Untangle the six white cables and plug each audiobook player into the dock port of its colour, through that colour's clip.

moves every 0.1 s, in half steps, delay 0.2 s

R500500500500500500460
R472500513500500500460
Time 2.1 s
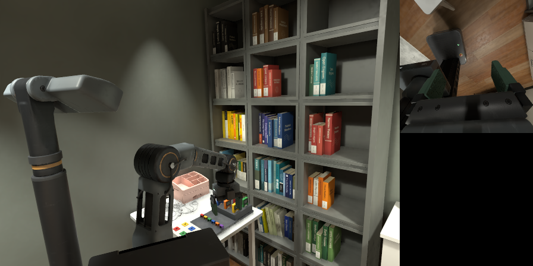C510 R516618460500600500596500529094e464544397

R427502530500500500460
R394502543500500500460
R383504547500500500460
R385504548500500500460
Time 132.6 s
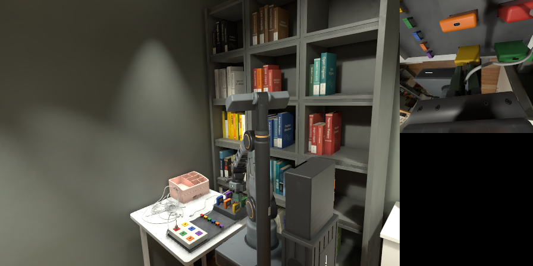C510 R542659557492598482575518564010e557557501

R501504507
R501504512
R503502512501500498500
R501502507508500493500
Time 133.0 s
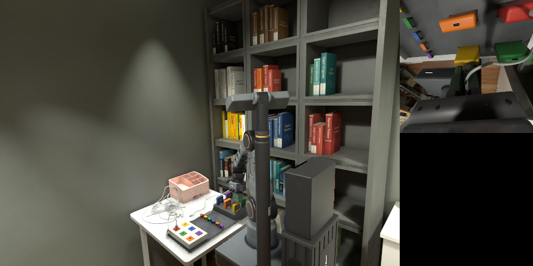C510 R542659557492598481575518564010e557557502

R501504503514500484500
R498504499516500481500
R498504499515500483500
R499504497510500489500
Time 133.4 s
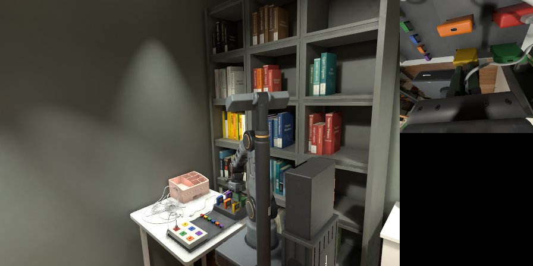C510 R542660558497599486576511564010e557557501

R499504497
R498504499
R497504497
hold
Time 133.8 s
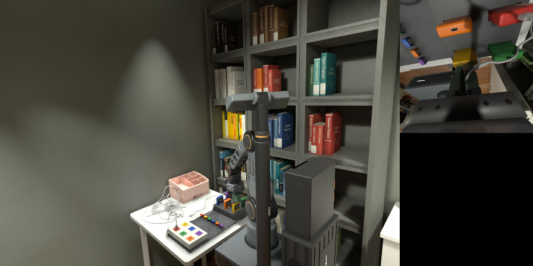C510 R542660558505600493576501565010e557557498

hold
hold
R500508500
R500514500
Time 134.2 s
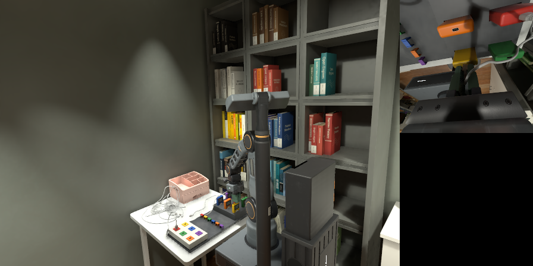C510 R541660558505600493576500565010e557557498

R500516500
R501516498
R501514498
hold
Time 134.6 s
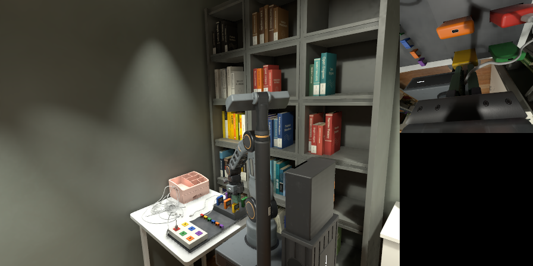C510 R541661558505600493576501565010e557557499

hold
R501512498
R501506498
R501498498
R501492498
R500486500
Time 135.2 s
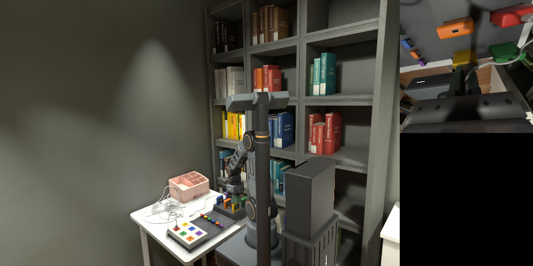C510 R541661558505600493576501565010e557557499

R499488502
hold
R500498500
hold
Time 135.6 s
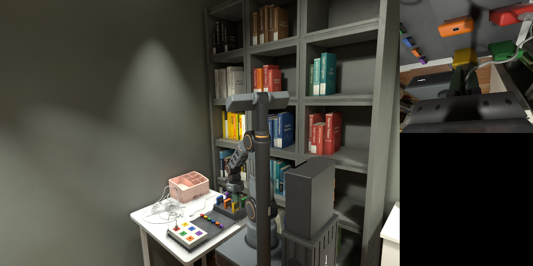C510 R541659558505600493576501565010e557557498

hold
hold
R500506500
R500512500
R500510500
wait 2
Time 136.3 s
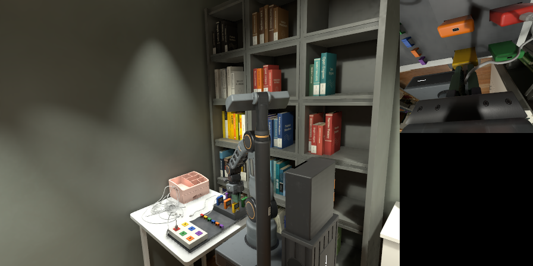C510 R541660558505600493576501565010e557557498

hold
R500498500500500500515
hold
hold
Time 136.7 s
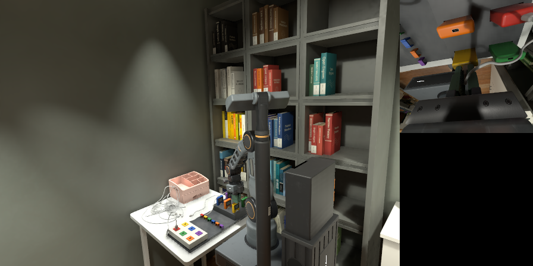C510 R541661558505600493576501565010e557557499

R500500500
hold
hold
hold
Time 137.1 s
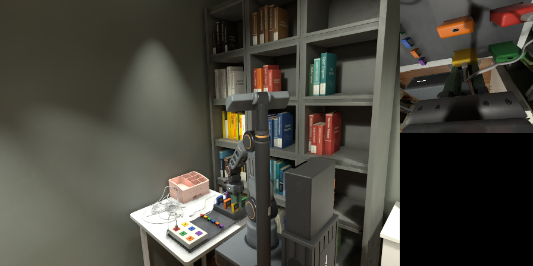C510 R541660558505600493576501565025e557557499

hold
R500496500
R500470500
R500440500
R500424500
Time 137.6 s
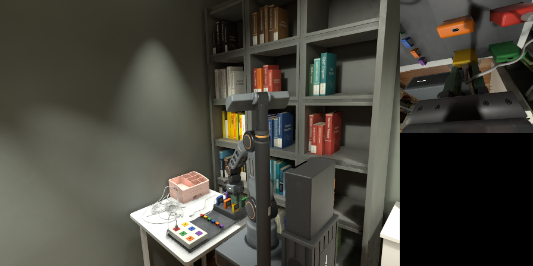C510 R541660558505600493576501565025e557557498

R500424500
R499426502
R500430500
R500454500
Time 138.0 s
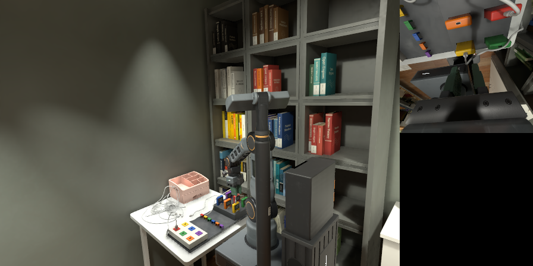C510 R541646558505600493576501565025e559556489

hold
hold
hold
hold
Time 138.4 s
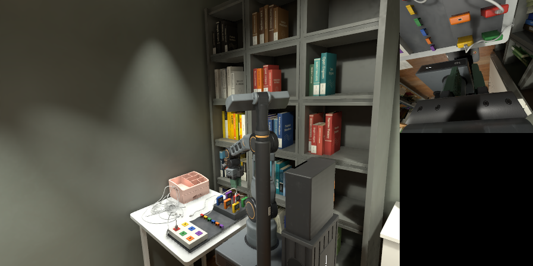C510 R541637558505600493576501565025e561557485

R453502516501508498505
R406504531503518499500
R380506539502532501500
R381506538504544502500
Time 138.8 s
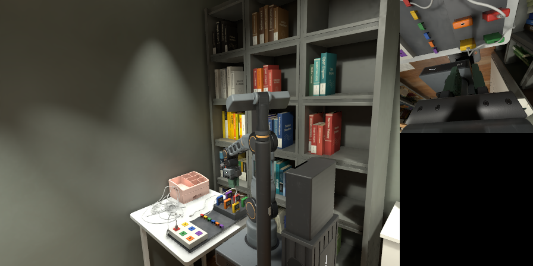C510 R535637559506600493578500562025e560557487

R381504538504552502500
R379504538504554502500
R379506538505554504500
R384508537505554504500
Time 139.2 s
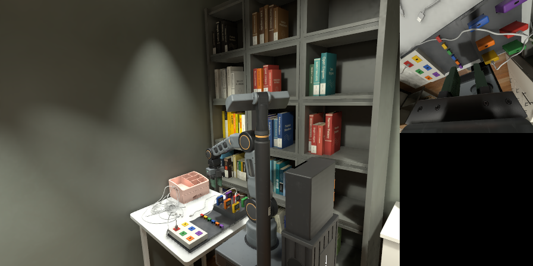C510 R511638567504600493594499535030e553557502

R394520534505554503500
R409538530504554502500
R430566523504554502500
R451590515504554500500
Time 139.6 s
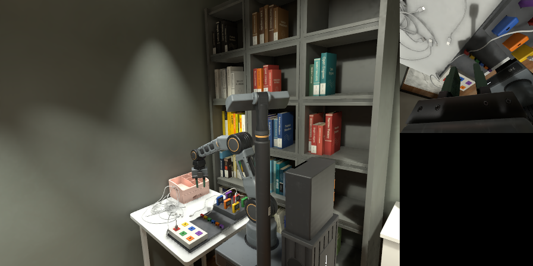C510 R488641574500600496600499497030e541562514

R466608511504554500500
R476616509504552500500
R483610508504544500500
R487596505503532499500
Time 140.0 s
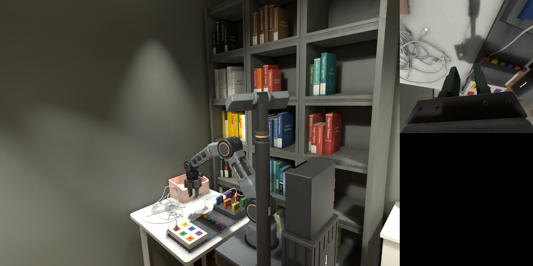C510 R478660577500600498592499460030e530569522

R488574503502518501500
R490552502
R495530502
R499512502
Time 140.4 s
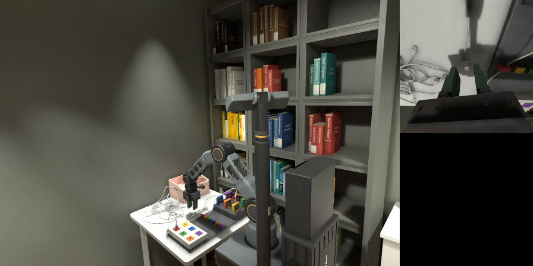C510 R475678578500600500582500443030e523576529

R500502500
hold
R500500500
hold
hold
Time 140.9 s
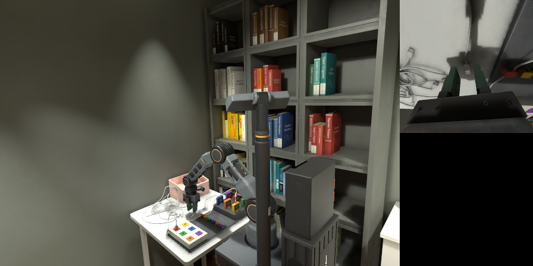C510 R474681578500600500582500443030e521578530

R500520500500494500500
R499538502500490500500
R499542502
R499530502
R500516500
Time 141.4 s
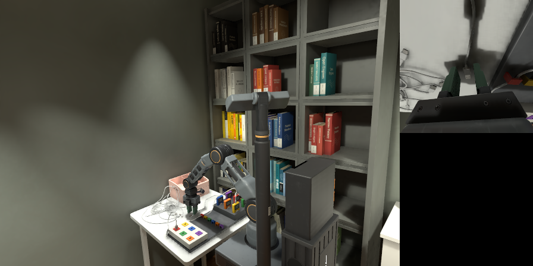C510 R474686578500600500585500447030e520580532

hold
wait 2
R500498500500500500470
hold
hold
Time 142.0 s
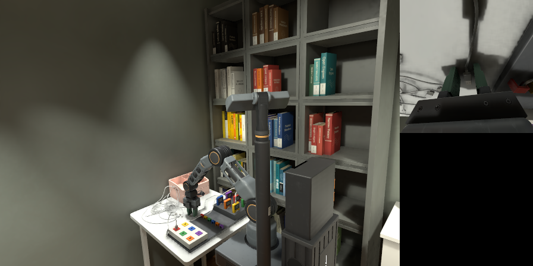C510 R474689578500600500585500447030e518582533

hold
hold
hold
hold
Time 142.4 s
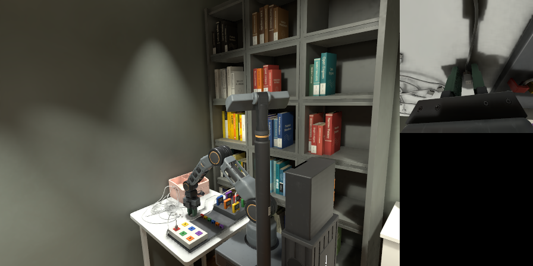C510 R474689578500600500585500447019e519582533

hold
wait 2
R507470503508466497500
R515444505518432495500
R523438506524410496500
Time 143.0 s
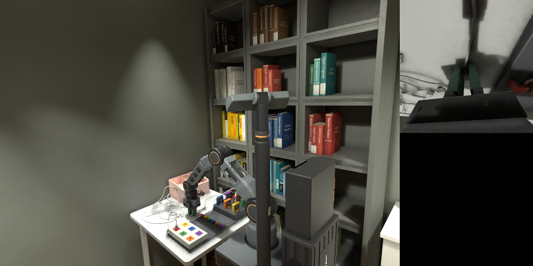C510 R474688578500600500586500448015e519582533

R528456506524404496500
R538476509525402498500
R544494509525404503500
R540514508522418506500
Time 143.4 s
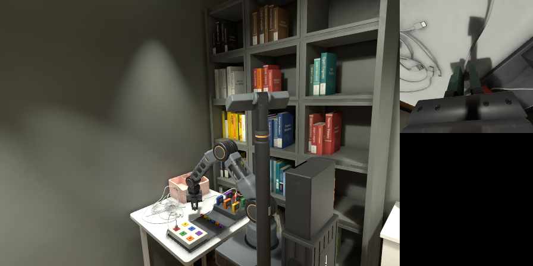C510 R479677580497599517599501510015e525573526

R529532505516436508500
R518530504511456505500
R510516502505478503500
hold
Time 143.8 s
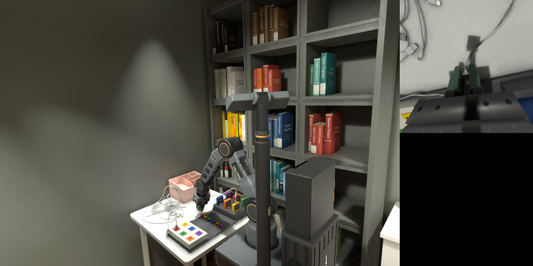C510 R487681581481595525580501560015e531570525

hold
hold
R500500500500500500508
hold
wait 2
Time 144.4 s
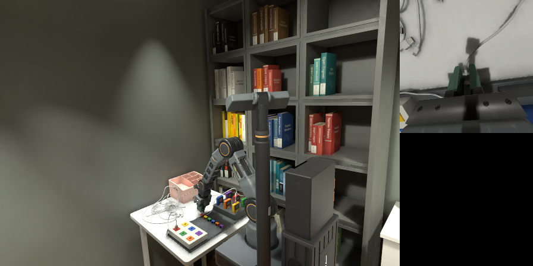C510 R487682581479595525576500565015e532570526

hold
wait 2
R504510495
R507518490
R510516489
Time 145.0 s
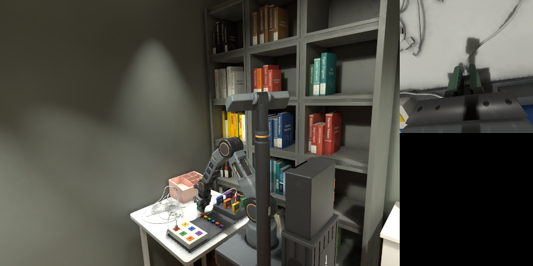C510 R487682581479595525576500565015e532570526

R509506491
R509498491
R507492490498500499500
R510490487494500495500
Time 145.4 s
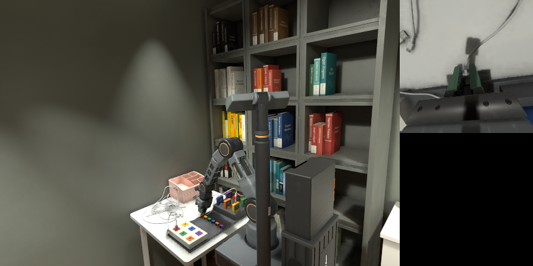C510 R489685579479594525576500565015e532570527

R512490484489500490500
R514492484484500486500
R514492484479500484508
R515494483477500483500
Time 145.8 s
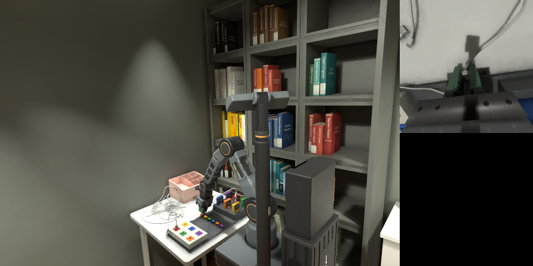C510 R490683578482596521576500565016e533569525

R514498484478500481500
R510500487480500482500
R509498491481500484500
R506498492489500490500
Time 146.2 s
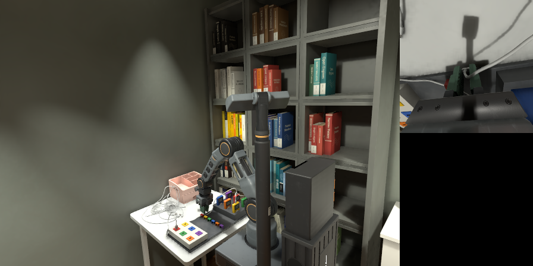C510 R493682575494600507576500565016e532570526

R505500494495500496500
hold
hold
hold
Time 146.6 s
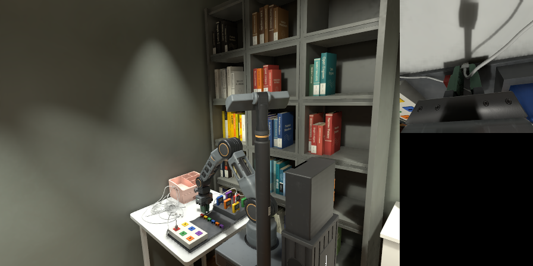C510 R494682573500600500576500565016e531571527

R501500498500500500490
R499500502
R488498516
R475496530
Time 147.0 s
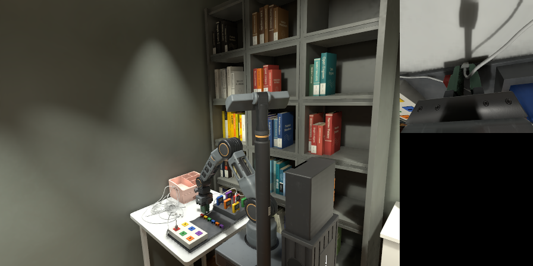C510 R494682573500600500576500565015e531571527

R479498526
hold
R499498502
hold
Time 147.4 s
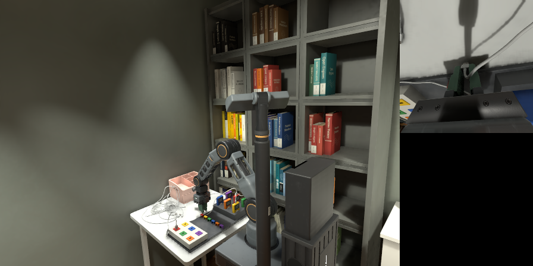C510 R491682577500600500576500565015e529573529

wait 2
R500506500500500500509
R500512500
R500516500
R500514500
